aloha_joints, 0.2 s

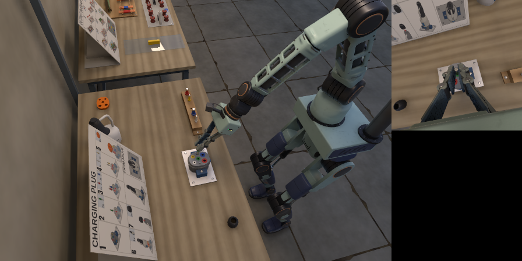R joints -23 22 -25 129 109 8 75, 551 10 151, 55 0 -84, 2 -100 1, 10. Torso joints 390. Base. Camera 745 565 999, -18 -58 -79, -97 24 4
[-0.405, 0.392, -0.428, 2.243, 1.894, 0.141, 1.313, 0.07, 0.390, 0.000, 0.000, 0.000]

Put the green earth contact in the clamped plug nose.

[-0.461, 0.428, -0.482, 2.248, 2.059, 0.183, 1.167, 0.00, 0.390, 0.000, 0.000, 0.000]
